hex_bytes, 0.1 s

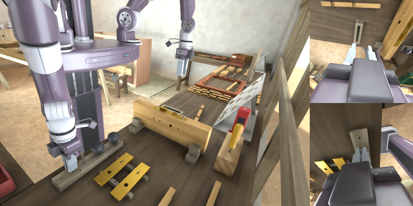R -249 451 385, 0 100 -1, -82 0 57, 8. L 155 226 815, 1 100 0, -57 0 -82, 34. Base. Camera 504, 3 45 89, 100 -7 0

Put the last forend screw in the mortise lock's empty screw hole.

79D7CE740800800800FFF800800800800800800A45800800800
